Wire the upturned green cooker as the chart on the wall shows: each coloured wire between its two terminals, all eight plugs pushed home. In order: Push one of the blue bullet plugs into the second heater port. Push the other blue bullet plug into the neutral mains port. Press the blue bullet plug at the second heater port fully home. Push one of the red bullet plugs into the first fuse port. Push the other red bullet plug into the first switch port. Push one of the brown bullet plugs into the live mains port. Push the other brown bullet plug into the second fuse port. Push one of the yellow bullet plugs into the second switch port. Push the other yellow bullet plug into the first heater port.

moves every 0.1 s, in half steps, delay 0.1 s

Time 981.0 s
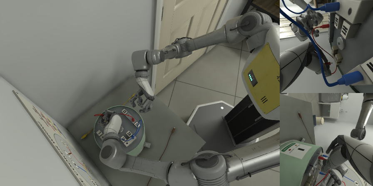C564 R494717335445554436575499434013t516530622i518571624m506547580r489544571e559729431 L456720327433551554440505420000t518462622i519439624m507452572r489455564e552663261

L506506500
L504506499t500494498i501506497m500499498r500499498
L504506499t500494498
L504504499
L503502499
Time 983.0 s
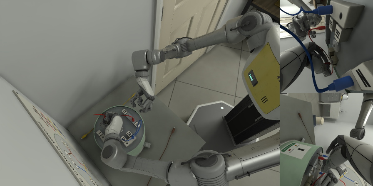C564 R494717335445554436575500434013t516530622i518571624m506547580r489544571e558729431 L457723327433551554440504420000t518461622i521441623m507451567r489453561e552665261

Lt502483493
Lt502483493
Lt502483493
Lt502483493
Lt502483493
L504502499t502483493
L504498499t502483493
Lt502483493
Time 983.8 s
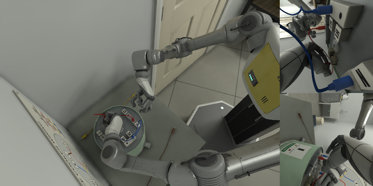C564 R494718335445554436575499434013t516530622i518571624m506547580r489544571e558729431 L457723327433551554440505420000t518461622i521441623m507451567r489453561e552665261

Lt502483493
Lt502483493
Lt502483493
Lt501485494i501514492
Lt501490496i501509495m500501503r500501502
L503498499t499500499i496499498m500502508r500502507
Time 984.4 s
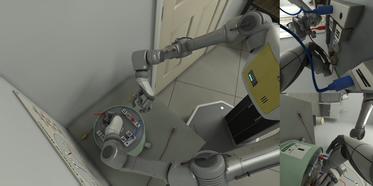C564 R494717335445554436575499434013t516530622i518571624m506547580r489544571e559729431 L457723327433551554440505420000t518461622i526441623m507451567r489454561e552665261

Lt499506500i492490500m500500509
Lt499508500i496489500m500500509r500501506
Li498491501m500500506r500501505
Li499497501
Lt500501500
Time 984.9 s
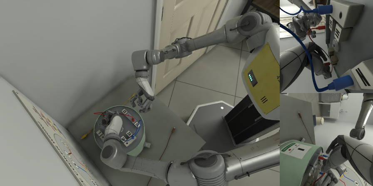C564 R494717335445554436576499434013t516530622i518571624m506547580r489544571e559729431 L457723327433551554440505420011t517468622i518430623m507453580r489456570e552665261

hold
L502496501t500499500
L501494503
L501494503
L501494503
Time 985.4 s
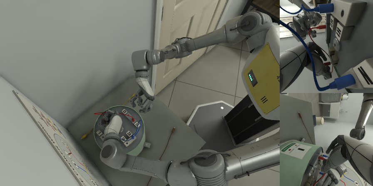C564 R494717335445554436575499434013t516530622i518571624m506547580r489544571e559729431 L456723327433551554440505420010t517468622i518430624m507453580r489456571e552665262

hold
hold
hold
L502498501t500497501i500504500
L501498503t501496501i501506500
Lt501495500
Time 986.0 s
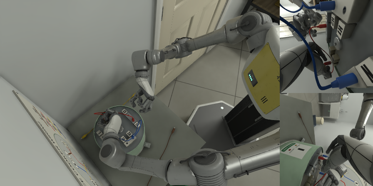C564 R494717335445554436575499434013t516530622i518571624m506547580r489544571e559729431 L455722328433551554440505420007t517466623i518433624m507453580r489456571e552665263

Lt501494500i501506500
Lt501494500i500506500
Lt500499500i500506500
Lt501491497i501509496m500500499r500500499
Lt503477489i505522486m500500497r500500497
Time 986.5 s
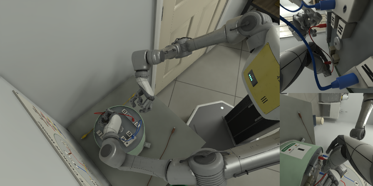C564 R494717335445554436575499434013t516530622i518571624m506547580r489544571e559729431 L455722328433551554440504420000t518462623i519439625m507453580r489456571e552665263

Lt505464479i508531474m500500496
Lt505462477i508533472r500500497
Lt505463478m500500497r500500497
Lt505464479m500500497r500500497
Lt504465480i508534473m500500497r500500497
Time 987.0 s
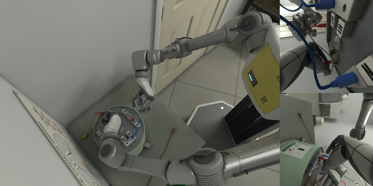C564 R494718335445554436576499434013t516530622i518571624m506547580r489544571e559729431 L455723328433551554440504420000t518458621i519438623m507453575r489456566e552666263

Lt504466481m500500497r500499497
Lt504466480m500500497r500499497
Lt504466480m500500497r500499497
L506500500t504465480m500500497
Lt504466481m500499497r500499498
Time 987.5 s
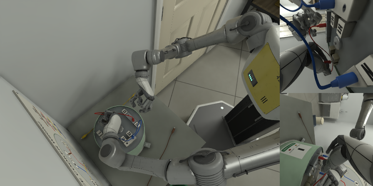C564 R494718335445554436576499434013t516530622i518571624m506547580r489544571e559729431 L455723328433551554440504420000t518458621i519438623m507453570r489455562e552666263

L506502500t504466481
L506504500t504466480m500499499r500498499
L506508500t504466480
L506510500t504466481
L506514500t504466482
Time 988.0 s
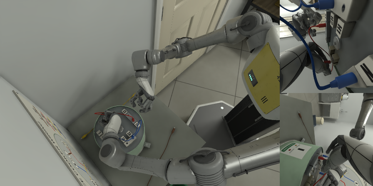C564 R494717335445554436575500434013t516530622i518571624m506547580r489544571e559729431 L455723328433551554440504420000t518458620i519438623m507452568r489453560e552666263

L504516499t504466482
L504520499t504466482
L506522500t504466482
L506524500t504466481
L511524498499500497500t504469480i507529476
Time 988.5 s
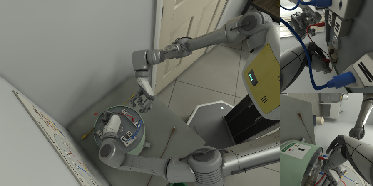C564 R494718335445554436575499434013t516530622i518571624m506547580r489544571e559729431 L454724328433551554440504420000t519453620i520444621m507451567r489453560e551668265

L512526496t504469480
L503498497500500500500t504469480
Lt504469480
Lt504469480
Lt504469480
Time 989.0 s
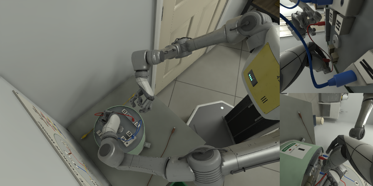C564 R494718335445554436576499434013t516530622i518571624m506547580r489544571e558729431 L454723328433551553440504420000t519453620i520444621m507451567r489453560e551668265

Lt504469480
Lt504469480i507530476
L504498499t504469480
Lt504469480
Lt504469480i507530475
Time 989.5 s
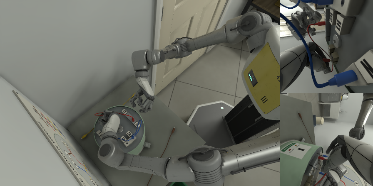C564 R494718335445554436576499434013t516530622i518571624m506547580r489544571e558729431 L454723328433551554440504420000t519453620i520444622m507451567r489453560e551668266

Lt504469480
L504496499t504469480
Lt504469480
Lt504469480
L507498498t504469480
Lt504469480
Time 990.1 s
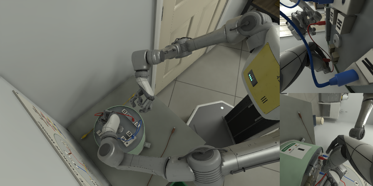C564 R494717335445554436576499434013t516530622i518571624m506547580r489544571e559729431 L454723328433551554440504420000t519453620i520444622m507451567r489453560e551668266

Lt503474484i506526480m500500502r500501501
Lt500491495i502511493m500500504r500502505
Lt498508501i499494501m500500507r500503509
Lt498512502i498490502m500501507r500501507
Lm499500509r500501506
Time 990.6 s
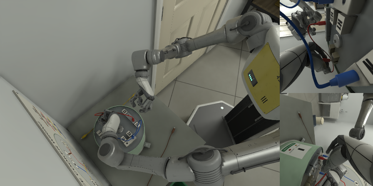C564 R494717335445554436575499434013t516530622i518571624m506547580r489544571e559729431 L454723329433551554440504420000t519456620i521440623m507452572r489456567e551668265

Li498494501m499500509
Lm499501509
Lm500500506
Lm500500503
Li500502499m500500502
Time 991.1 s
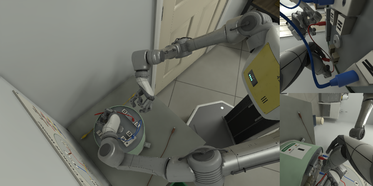C564 R494717335445554436576499434013t516530622i518571624m506547580r489544571e559729431 L454723328433551553440504420007t517465622i518431625m506453584r489456571e551668265

Lm500499500
Li500503498m500500499
Lm500500498
Li500504498
Lm500501499
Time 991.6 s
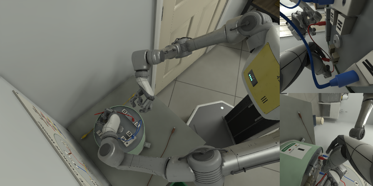C564 R494717335445554436575499434013t516530622i518571624m506547580r489544571e559729431 L454723328433551553440504420007t517465622i518432624m507453583r489456571e551668265

Lm500501498
L505502498i500504499
L506508496m500500498
L504508495
R501500498 L502508494
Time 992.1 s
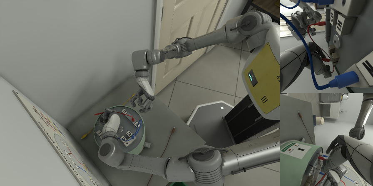C564 R494717335445554436575500434013t516530622i518571624m506547580r489544571e559729431 L454723328433551554440504420006t517465622i518434624m507453580r489456571e551668265

L500508494
L500508494m499501500
hold
hold
hold
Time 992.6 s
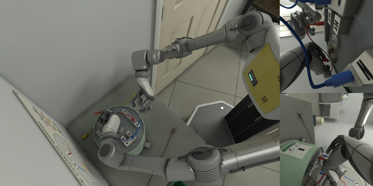C564 R494718335445554436575499434013t516530622i518571624m506547580r489544571e558729431 L454725328433551553440504420005t517465622i518434623m506454579r489456571e551670266

Li500499500m500499501
hold
hold
hold
hold
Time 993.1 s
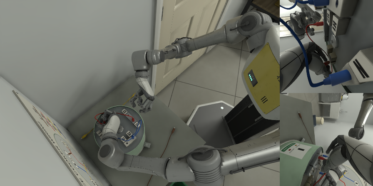C564 R494718335445554436576499434013t516530622i518571624m506547580r489544571e559729431 L454725328433551553440504420005t517465622i519433623m506453580r489456571e551669266

hold
hold
hold
L507496498t500502500i500499500
L508496496t499504500i499496500
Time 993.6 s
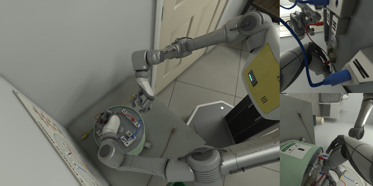C564 R494718335445554436575499434013t516530622i518571624m506547580r489544571e559729431 L454725328433551554440504420006t517465622i519433623m506453580r489456571e551669266

L507496492
L508496490
L510496491
L510496491
L510496489
